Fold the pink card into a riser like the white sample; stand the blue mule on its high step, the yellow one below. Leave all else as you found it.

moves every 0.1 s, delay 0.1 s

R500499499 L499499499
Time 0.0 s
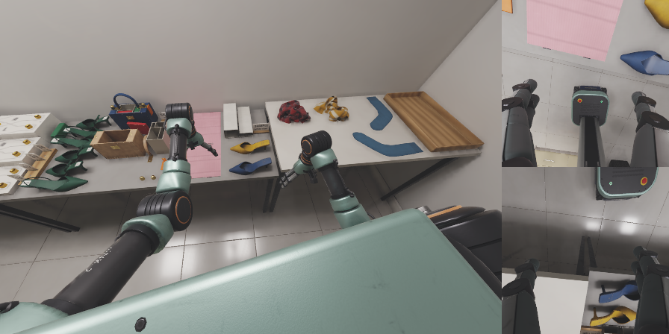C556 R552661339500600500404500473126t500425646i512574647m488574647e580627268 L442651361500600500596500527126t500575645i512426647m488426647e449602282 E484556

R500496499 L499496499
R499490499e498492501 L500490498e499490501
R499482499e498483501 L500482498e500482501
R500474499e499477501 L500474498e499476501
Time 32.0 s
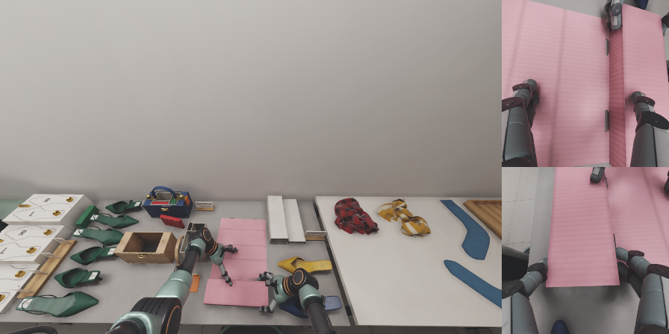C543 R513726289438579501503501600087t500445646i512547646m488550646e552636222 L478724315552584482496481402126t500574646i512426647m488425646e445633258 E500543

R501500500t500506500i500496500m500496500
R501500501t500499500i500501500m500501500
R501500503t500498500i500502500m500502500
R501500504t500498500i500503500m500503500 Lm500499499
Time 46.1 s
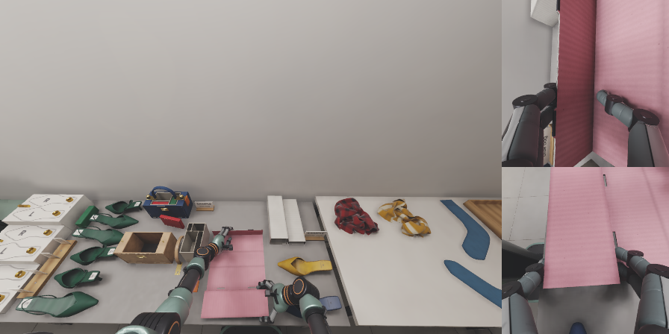C543 R512727282439579500500500600087t500444645i512547647m488549646e551635218 L472724351537559572500577437032t500524645i512475647m488476647e446635251 E500543

hold
Lt500505501
Rt500511502i500498500m500496501 Li500506498m500500499
Rt500510502 Lm500501499
L501500496t500497501i500502499m500501500
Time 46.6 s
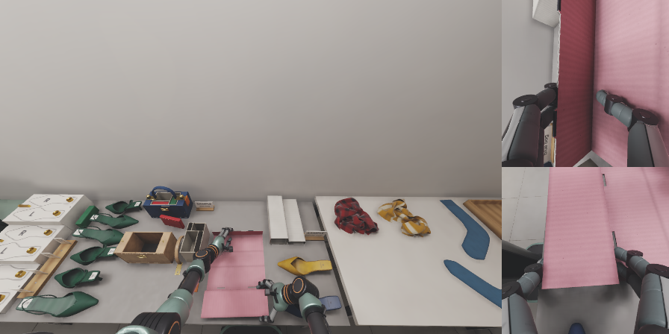C543 R512727283439579500500500600088t500442644i512546647m488548646e551635218 L472724351537557573500579438031t500524645i512475647m488477646e446635251 E500543

Ri500499500m500497500 L498499496498500500500i500501500m500499501
L497498496497500499500t500496501i500501500
L496497497498499499500t500495500i500501500
L497498497498499499500t500494500
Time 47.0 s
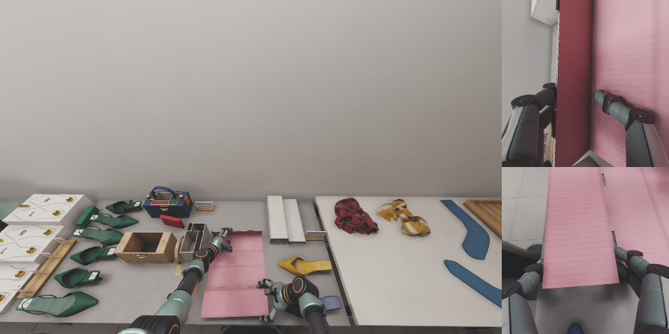C543 R512727283438579500500500600088t500442645i512546647m488548647e551635218 L471723350537559572501577436029t500520646i512473647m488475647e446636249 E500543

Rt500511501i500497500m500494500 L498498497497500499500t500494499m500501499
Rt500511501i500496500 L499499497497500499500t500494500
Rt500511501m500493500 L500499496497500499500t500495500
L501500495497501499500t500495500
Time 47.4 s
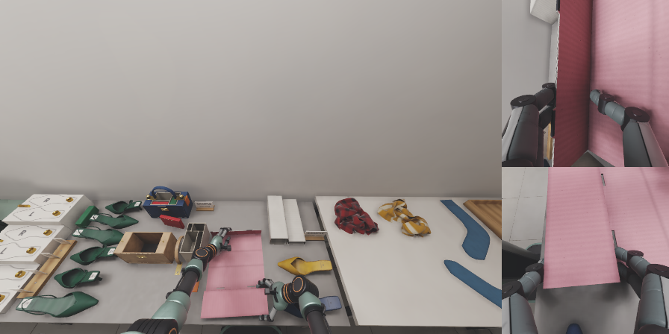C543 R512727283438579499500500600087t500443645i512546647m488549646e551635219 L470723350537561570502575433023t500513645i512471648m488475647e446636248 E500543

L501501495t500495500i500503499m500500501
L501502494498502499500t500495500i500503499m500500501
L501503493t500499500m500501500
L501504493499501499500t500492496i500511497m500509497
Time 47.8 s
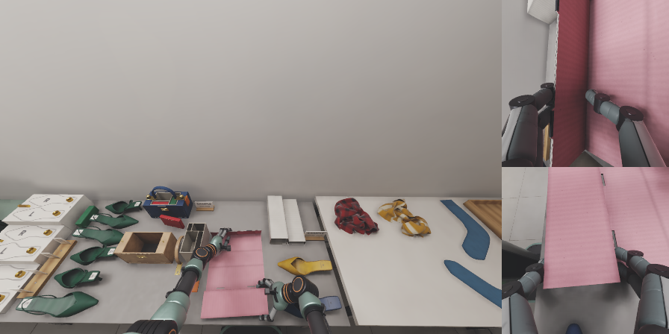C543 R512727283438579499499500600087t500443645i512546647m488549646e551635219 L470724348538563567502572431020t500508646i512469648m488473647e445636247 E500543

L501505492500501499500t500485491i500519495m500516495
L501504492t500481488i500524493m500520493
Lt500487491i500520494m500517494
L500502495t500492496i500516495m500515495
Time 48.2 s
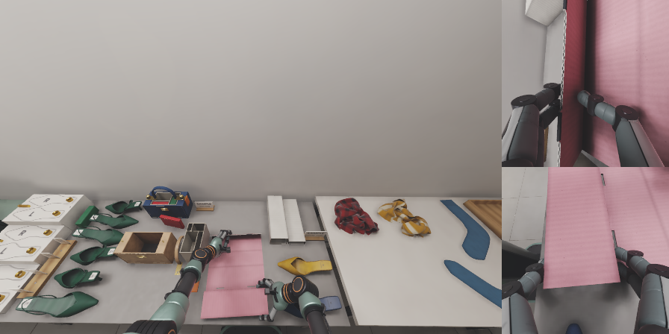C543 R512727283438579499499500600087t500443645i512546647m488549646e551635218 L470725347539563567502573431000t500494638i512479645m488481645e445636247 E500543

hold
hold
L500499496499501499500
L498485499497501498500
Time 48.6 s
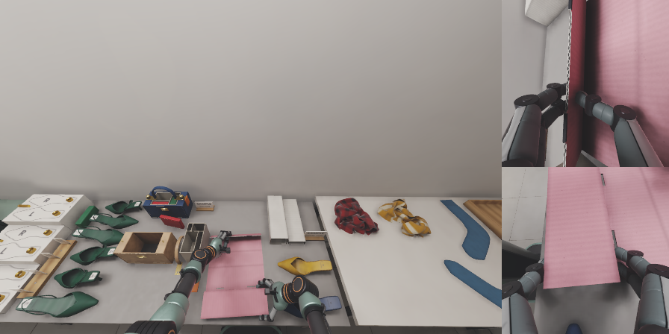C543 R512727283438579499499500600087t500443645i512546647m488549646e551635219 L470725347539563567502573431000t500494639i512479645m488482645e445636247 E500543

L494470503495501497500t500492495
L493459500495501497500t500491495i500516495m500514495
L496453492
L500451481501500499500i500517494
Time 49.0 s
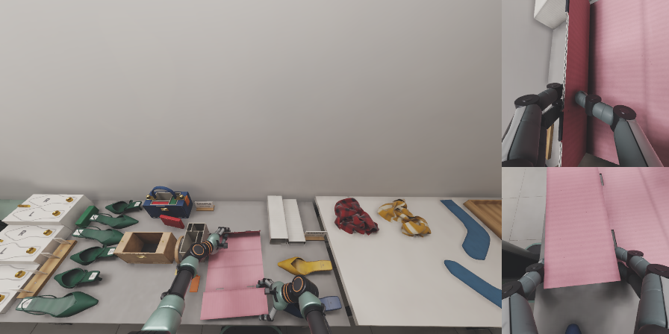C543 R511727283438579499499500600087t500444645i512546647m488549646e551635218 L468713347542565563504568427000t500495639i512479646m488484645e443637238 E500543

L502453471506500500500
L502458463509501500500
L502465456511501500500
L502473451513500500500
